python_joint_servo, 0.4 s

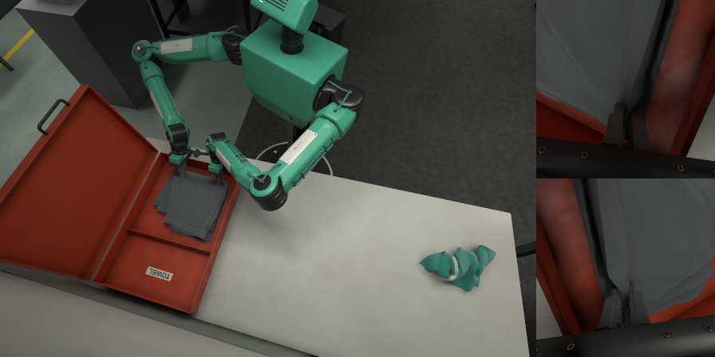R joints 77 57 -103 119 -130 55 -39, 546 -228 854, 40 18 -90, 82 37 44, 10. L joints 85 0 -112 105 60 -87 45, 473 -68 854, 40 17 -90, -82 -37 -43, 8. Torso joints 655. Base. Camera 720 473 1944, -32 -31 -89, -64 77 -4
right.servo_j([1.348, 0.999, -1.804, 2.080, -2.264, 0.952, -0.687])
right.gripper.move(0.010)
left.servo_j([1.492, 0.007, -1.962, 1.825, 1.043, -1.519, 0.784])
left.gripper.move(0.008)
torso.move(0.655)
base.move(0.000, 0.000, 0.000)

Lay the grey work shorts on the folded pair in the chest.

right.servo_j([1.347, 0.998, -1.804, 2.076, -2.262, 0.949, -0.689])
right.gripper.move(0.036)
left.servo_j([1.492, 0.006, -1.962, 1.824, 1.045, -1.520, 0.783])
left.gripper.move(0.036)
